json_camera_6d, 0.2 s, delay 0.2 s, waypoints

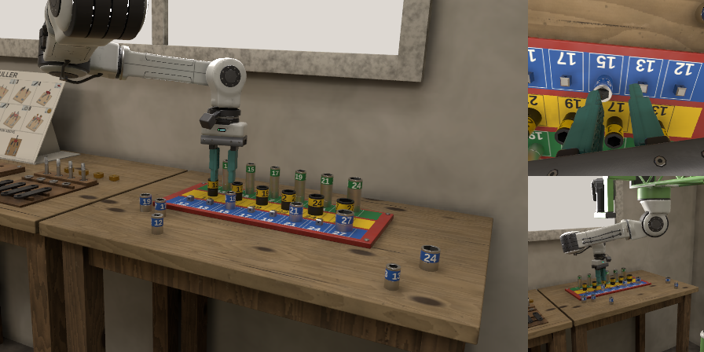R -93 0 1171, -5 98 20, -99 -8 15, 29. Base. Camera 356, 4 -97 -24
{"arm": {"position": [-0.093, 0.000, 1.171], "rotation": [-0.164, 0.187, -0.969, -0.985, -0.077, 0.152], "gripper": 0.029}, "base": [0.000, 0.000, 0.000]}

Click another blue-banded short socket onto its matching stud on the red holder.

{"arm": {"position": [-0.179, 0.003, 1.163], "rotation": [-0.097, 0.153, -0.983, -0.994, -0.061, 0.088], "gripper": 0.042}, "base": [0.000, 0.000, -0.001]}
